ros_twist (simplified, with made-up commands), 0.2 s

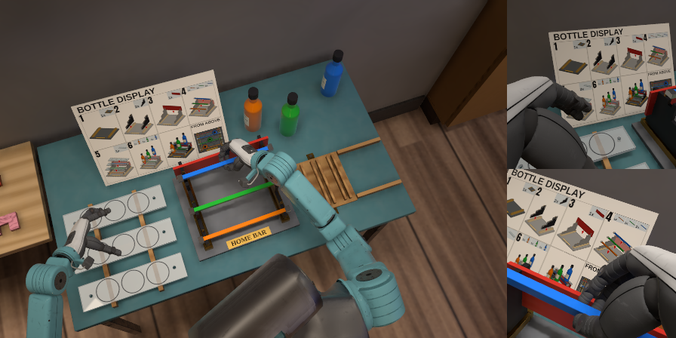R 572 -89 183, 12 47 -87, 99 1 14, 7, tips 16 37 123, 23 60 124, 5 59 122. L 474 264 241, 0 -64 -77, -100 1 0, 96, tips 15 12 123, 21 -106 124, 4 -106 125. Base. Camera 32 51 1493, 35 -15 -93, -37 -93 1

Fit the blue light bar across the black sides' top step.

right_twist: {linear: {x: 0.000, y: -0.002, z: -0.006}, angular: {x: -0.03, y: 0.13, z: -0.03}}
right_gripper: {position: 0.000}
right_thumb: {thumb_x: 0.000, thumb_y: 0.000, thumb_z: 0.000}
right_index: {index_x: 0.000, index_y: 0.000, index_z: 0.000}
right_middle: {middle_x: 0.000, middle_y: 0.000, middle_z: 0.000}
left_twist: {linear: {x: 0.000, y: 0.000, z: 0.000}, angular: {x: 0.00, y: 0.00, z: 0.00}}
left_gripper: {position: 0.096}
left_thumb: {thumb_x: 0.000, thumb_y: 0.000, thumb_z: 0.000}
left_index: {index_x: 0.000, index_y: 0.000, index_z: 0.000}
left_middle: {middle_x: 0.000, middle_y: 0.000, middle_z: 0.000}
cmd_vel: {linear: {x: 0.000, y: 0.000}, angular: {z: 0.00}}
